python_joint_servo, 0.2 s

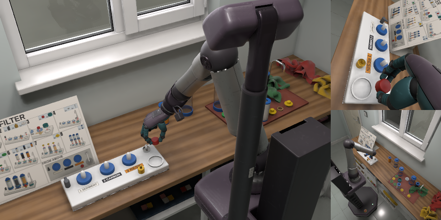R joints -38 22 -33 121 71 45 -115, 424 163 940, 0 -1 -100, 38 93 -1, 23, tips 15 28 124, 23 65 125, 6 66 125, -10 43 56, -22 42 51. Torso joints 667. Base. Camera -507 595 1868, 70 -37 -61, -49 -87 -4
arm.servo_j([-0.664, 0.376, -0.580, 2.109, 1.241, 0.790, -1.999])
arm.gripper.move(0.023)
arm.move_thumb(0.015, 0.028, 0.124)
arm.move_index(0.023, 0.065, 0.125)
arm.move_middle(0.006, 0.066, 0.125)
arm.move_ring(-0.010, 0.043, 0.056)
arm.move_little(-0.022, 0.042, 0.051)
torso.move(0.667)
base.move(0.000, 0.000, 0.000)

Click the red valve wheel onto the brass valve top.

arm.servo_j([-0.761, 0.407, -0.512, 2.117, 1.316, 0.717, -2.008])
arm.gripper.move(0.007)
arm.move_thumb(0.015, 0.036, 0.122)
arm.move_index(0.023, 0.062, 0.124)
arm.move_middle(0.006, 0.062, 0.124)
arm.move_ring(-0.011, 0.042, 0.057)
arm.move_little(-0.021, 0.041, 0.052)
